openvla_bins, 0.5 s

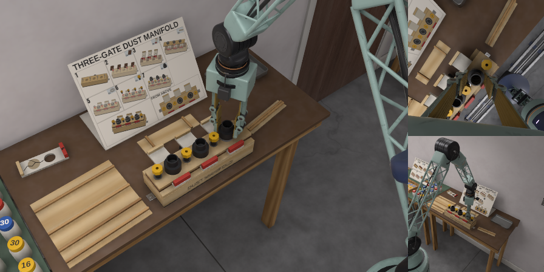R 71 -29 1312, -1 64 76, 92 31 -24, 50. Camera 1117, 1 -64 -77

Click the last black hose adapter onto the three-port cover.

128 137 138 128 128 128 59
